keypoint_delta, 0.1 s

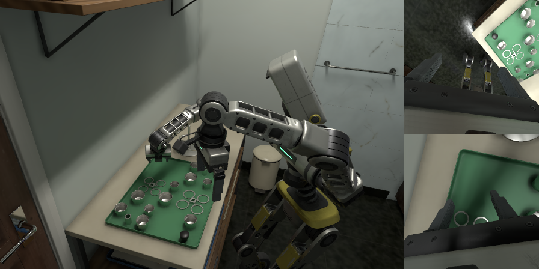R -171 772 1031, -9 85 51, 98 0 18, 71. L 38 467 540, 0 100 0, -33 0 95, 110. Base. Camera 869, 2 52 86, 100 -5 0

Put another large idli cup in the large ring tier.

R497501464481497484473498513 B500500500
